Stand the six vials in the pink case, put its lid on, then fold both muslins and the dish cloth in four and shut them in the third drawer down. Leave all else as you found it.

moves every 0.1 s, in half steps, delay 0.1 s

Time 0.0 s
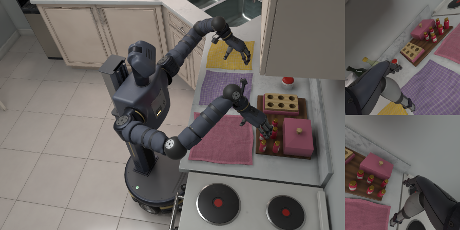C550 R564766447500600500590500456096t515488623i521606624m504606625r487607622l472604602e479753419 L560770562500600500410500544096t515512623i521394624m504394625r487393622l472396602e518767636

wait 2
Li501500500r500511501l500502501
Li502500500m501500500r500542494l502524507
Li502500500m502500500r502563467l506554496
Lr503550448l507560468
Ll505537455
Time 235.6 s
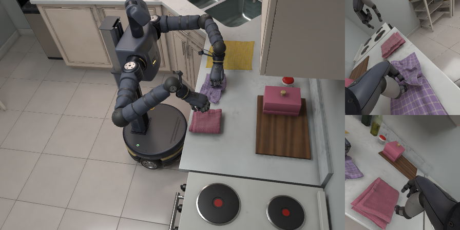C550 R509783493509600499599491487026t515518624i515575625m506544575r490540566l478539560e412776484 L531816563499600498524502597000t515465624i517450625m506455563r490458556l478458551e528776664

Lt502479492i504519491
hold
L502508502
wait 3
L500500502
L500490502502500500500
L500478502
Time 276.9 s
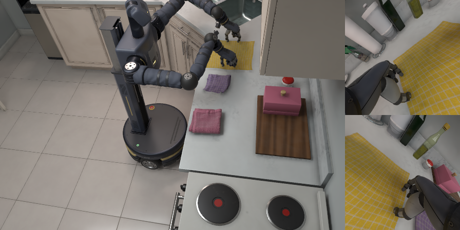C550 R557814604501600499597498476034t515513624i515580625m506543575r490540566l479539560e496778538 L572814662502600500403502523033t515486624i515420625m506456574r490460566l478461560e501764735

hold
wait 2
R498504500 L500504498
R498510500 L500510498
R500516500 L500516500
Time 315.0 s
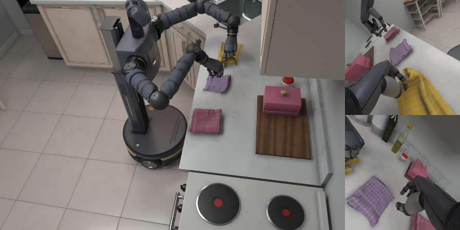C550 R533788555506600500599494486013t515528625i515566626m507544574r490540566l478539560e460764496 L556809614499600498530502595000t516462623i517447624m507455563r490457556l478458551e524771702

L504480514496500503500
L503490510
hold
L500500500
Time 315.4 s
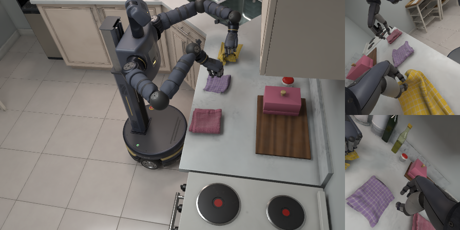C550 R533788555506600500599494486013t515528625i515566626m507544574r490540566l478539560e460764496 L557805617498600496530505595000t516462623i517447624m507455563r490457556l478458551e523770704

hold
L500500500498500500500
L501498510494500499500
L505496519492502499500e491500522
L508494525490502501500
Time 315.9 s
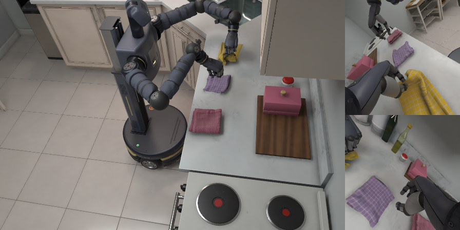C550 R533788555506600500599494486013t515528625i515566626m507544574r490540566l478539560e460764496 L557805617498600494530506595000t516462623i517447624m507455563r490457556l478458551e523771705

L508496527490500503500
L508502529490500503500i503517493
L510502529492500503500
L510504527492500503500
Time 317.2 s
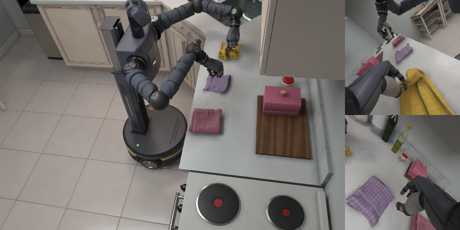C550 R533788555506600500599494486013t515528625i515566626m507544574r490540566l478539560e460764496 L561806630494598480530521593000t515462624i516447625m507455563r490457556l478458551e519777715

L503504508496502503500
L509508517492504503500
L511510523490504503500
L510512525488502504500
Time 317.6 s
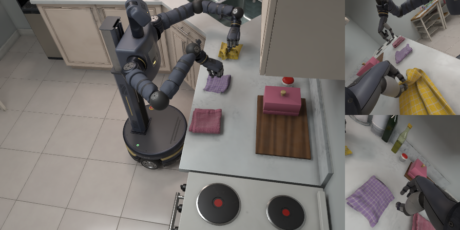C550 R533788555506600500599494486013t515528625i515566626m507544574r490540566l478539560e460764496 L562807632492597476531525592000t515462624i516447625m507455563r490457556l478458551e519778715

L508516525488500504500
L507516523490500503500
L507514517494500503500e499506504
L506512513496500503500e497504505
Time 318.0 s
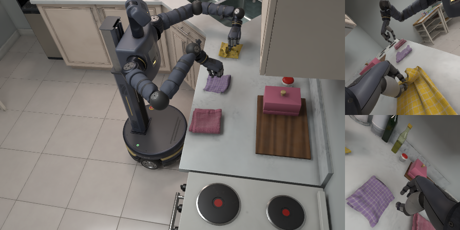C550 R533788555506600500599494486013t515528625i515566626m507544574r490540566l478539560e460764496 L564811636490595469531533589000t515462624i516447625m507455563r490457556l478458551e517782718

L505508509496500501500e497502505
L503506508496500501500
hold
hold
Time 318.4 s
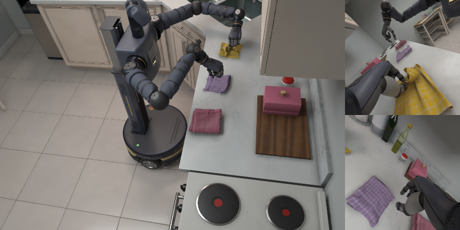C550 R533788555506600500599494486013t515528625i515566626m507544574r490540566l478539560e460764496 L565812638489594467530535589000t515462624i516447625m507455563r490457556l478458551e517783718

L500500500
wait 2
Lt501486495i502512495m500500502r500500501l501500501
L498498502502500500500t500500499i500498499m500503504r500500504l501502503
Lt500510501i499488501m500501509r500501506l501502507
L500498502504500499500t500513501i499485501m500500505r500501504l500501504
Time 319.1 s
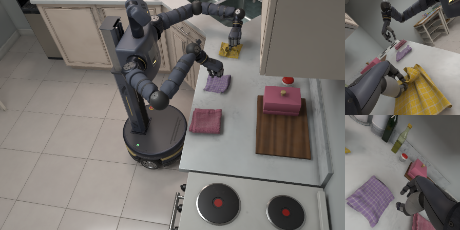C550 R533788555506600500599494486013t515528625i515566626m507544574r490540566l478539560e460764496 L565812639489594467530535589000t515462623i516446624m507457566r490458559l478460553e517783719

L503496504506500499500m500500503r500501503l500500502
L503494504t500505500i499495500m500500502r500500502l500500502
L501494506504500497500t500501500r500500502
L503496510506500497500m500500502r500500502
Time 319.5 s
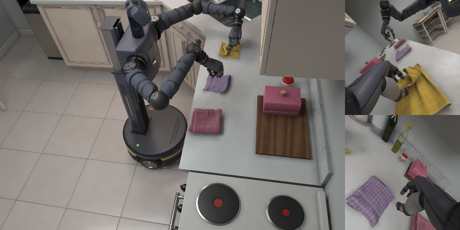C550 R533788555506600500599494486013t515528625i515566626m507544574r490540566l478539560e460764496 L565811639489595470530532590015t515474624i515432625m507457572r490458563l478461558e517782718

L504494514i500501500m499500502l501500501
L506492515504500499500
L507492519506500499500r500501501l501500501
L507490519510500497500
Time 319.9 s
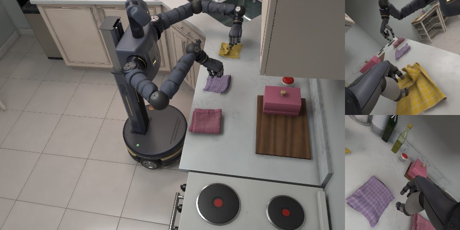C550 R533788555506600500599494486013t515528625i515566626m507544574r490540566l478539560e460764496 L566810643491596473531528591014t515474624i515432625m506457573r490459565l479461559e517780719

L507488521512500496500
L509486521512500496500
L507480517513500494500
L506476515517500493500
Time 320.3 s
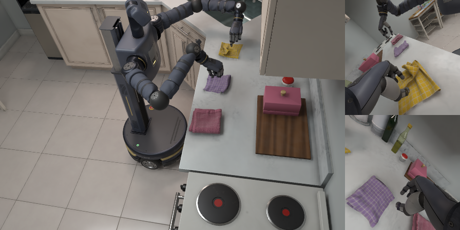C550 R533788555506600500599494486013t515528625i515566626m507544574r490540566l478539560e460764496 L568807647493598481531520593014t515474624i515432625m506457573r490459566l479461560e517778718

L503468510519502493500
L503462504517500493500
L499462496516500496500
L497466494514500496500e502468488
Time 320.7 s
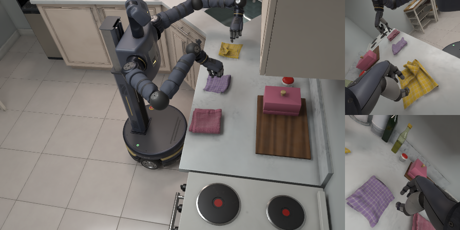C550 R533788555506600500599494486013t515528625i515566626m507544574r490540566l478539560e460764496 L569800650498600494532506594014t515474624i515432625m506457573r490459566l479461560e518772716

L497478494510500497500
hold
hold
hold
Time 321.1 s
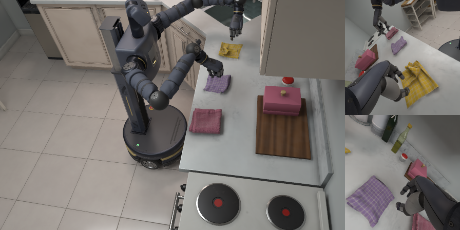C550 R533788555506600500599494486013t515528625i515566626m507544574r490540566l478539560e460764496 L569797649500600500532500595014t515474624i515432625m506457573r490459566l479461560e518768714

hold
L495498493504500499500t500503500i500497500
L489498483508500497500t500504500i500496500
L484498472513500494500
L481498466517500493500
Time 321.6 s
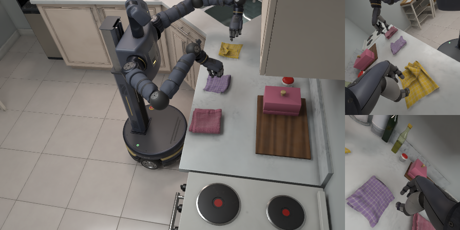C550 R533788555506600500599494486013t515528625i515566626m507544574r490540566l478539560e460764496 L568797647501600503532497595018t515476625i515430625m506457574r490459566l479461560e519767714

L478498463519498493500
L478498463519498493500
L478498463519500493500
L478498463519500493500
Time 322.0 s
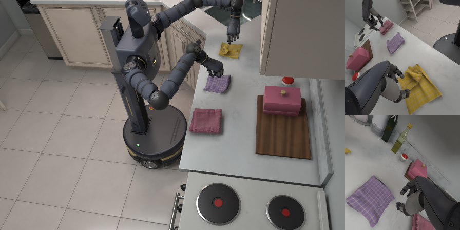C550 R533788555506600500599494486013t515528625i515566626m507544574r490540566l478539560e460764496 L564796640505598517531483593020t515478625i515429625m506457574r490459566l479461560e520763709

L478498463519498493500e507472467
L479500465519498493500e505472467
L481506466519500493500
L483516470519500493500
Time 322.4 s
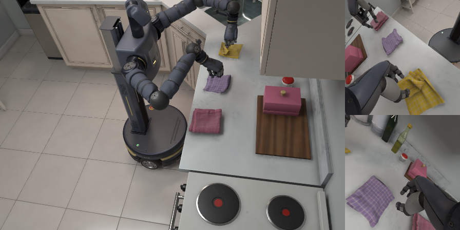C550 R533788555506600500599494486013t515528625i515566626m507544574r490540566l478539560e460764496 L559796633510595531529468590020t515478625i515429625m506457574r490459566l479461560e522758702

L488526475519500493500
L489530479518500495500
L491534483516500496500
L494536489512500496500
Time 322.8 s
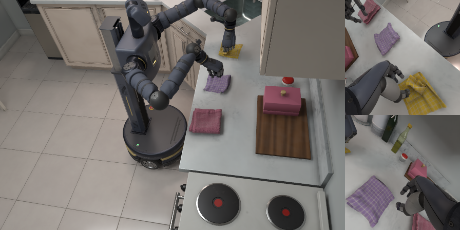C550 R533788555506600500599494486013t515528625i515566626m507544574r490540566l478539560e460764496 L557801628514589544527454584020t515478625i515429625m506457574r490459566l479461560e524757695

L495534497
L499528504
L501520504
L500512502e499500504
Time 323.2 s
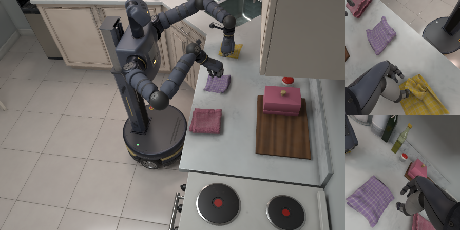C550 R533788555506600500599494486013t515528625i515566626m507544574r490540566l478539560e460764496 L556808627516586549526449582020t515478625i515429625m506457574r490459566l479461560e525759693

L500506500
hold
hold
L500500502
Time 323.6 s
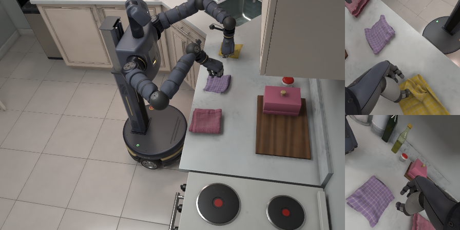C550 R533788555506600500599494486013t515528625i515566626m507544574r490540566l478539560e460764496 L556809627516586549526449582020t515478625i515429625m506457574r490459566l479461560e525759693

hold
hold
L499500504504500497500t500494500i500505500
L497500508508500497500
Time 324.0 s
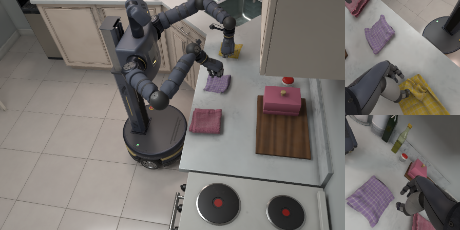C550 R533788555506600500599494486013t515528625i515566626m507544574r490540566l478539560e460764496 L556809627516586549527449582020t515478625i515429625m506457574r490459566l479461560e525759693

L497500510t500494500i500505500
L501502510502500500500t500495500i500505500
L504500512t500495500i500505500
L504500512t500496500i500506500
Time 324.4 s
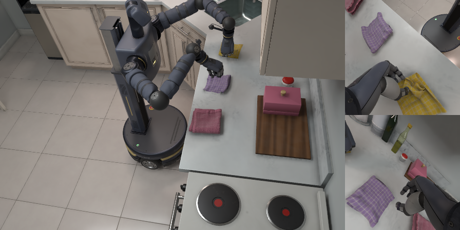C550 R533788555506600500599494486013t515528625i515566626m507544574r490540566l478539560e460764496 L556810629517584552526446580011t515471625i516434626m506457574r490459566l479461560e524758694

L501498510t500495500i500506500
L501496508t499495500i500506500
L501494508t500495500i501506500
L501494508t500495500i501506500
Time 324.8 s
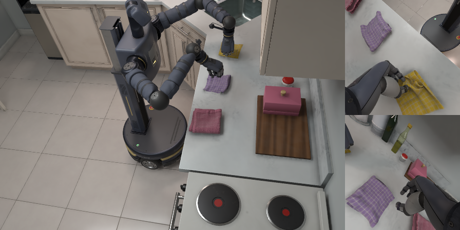C550 R533788555506600500599494486013t515528625i515566626m507544574r490540566l478539560e460764496 L556809631517584552526446580001t515465625i516441626m506457574r490459566l479461560e524759695

L501496506t500495500i501506500
L501496504t500495500i501506499
Lt500494500i501507498
L500498502t500494499
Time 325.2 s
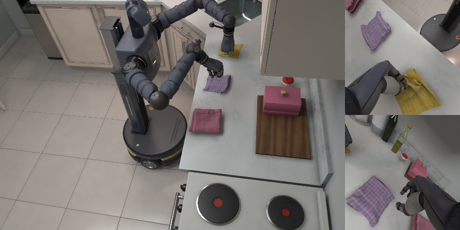C550 R533788555506600500599494486013t515528625i515566626m507544574r490540566l478539560e460764496 L557808633517584552526446580000t515460625i517448626m506457574r490459566l479461560e524758696

Lt500493499
Lt501490496i501509497l500500499
Lt502482493i503517493m501500497r500500497l500500497
Lt503476489i504524489
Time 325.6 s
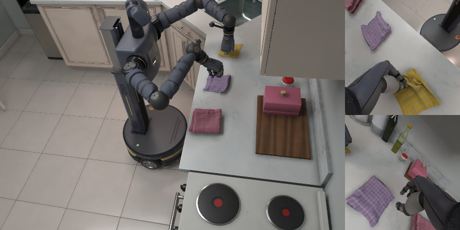C550 R533788555506600500599494486013t515528625i515566626m507544574r490540566l478539560e460764496 L557808633517584552526446580000t515459626i517448626m506457574r490459566l479461559e524758697

Lm500500497r500500497l501500497
Lm500500497r500500497l501499498
Lm500500497l501499498
Lm500500497r500500497l500500498
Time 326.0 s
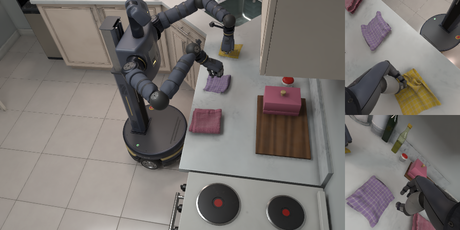C550 R533788555506600500599494486013t515528625i515566626m507544574r490540566l478539560e460764496 L557808633517584552526446580000t514457625i517449625m506457570r490460562l479460556e524758697

Lt504478491i504522490m500500498l500500498
L502496500496500501500t503486494i502514494m500500501r500499500l501500500
L506490501490500503500t502501498i500499498m500500504r500500502l500500502
L510486503483500507500t501510500i498489500m500500506r500499505l500501506
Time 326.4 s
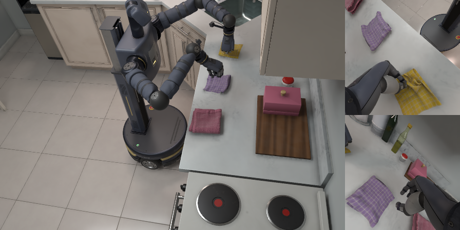C550 R533788555506600500599494486013t515528625i515566626m507544574r490540566l478539560e460764496 L557808633517585551526447580000t513458625i517449625m506457567r490460559l479460554e524758697

L512484502479500507500t501511500i498488500m500500505
L514484502477498507500i498491501m500500502r500499503l500501503
L514488500475498508500m500500501r500500502
L516496500475498508500m500500501e497512519
